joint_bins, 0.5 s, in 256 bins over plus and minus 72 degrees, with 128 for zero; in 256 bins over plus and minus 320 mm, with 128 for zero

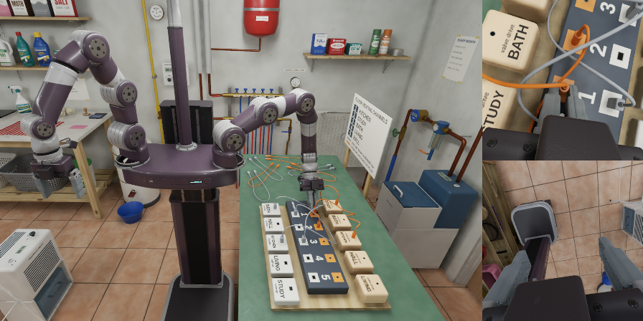R joints 31 -2 15 128 0 39 -31, 284 -323 319, 0 0 -100, 0 -100 0, 94. L joints 113 60 11 99 -118 -39 16, 40 556 80, 58 7 -81, 13 -99 1, 12. Torso joints 900. Base. Camera 971 232 823, -88 0 -48, 0 100 1

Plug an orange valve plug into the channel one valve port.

128 128 128 128 128 128 128 255 128 131 129 126 129 129 127 0 128 128 128 128
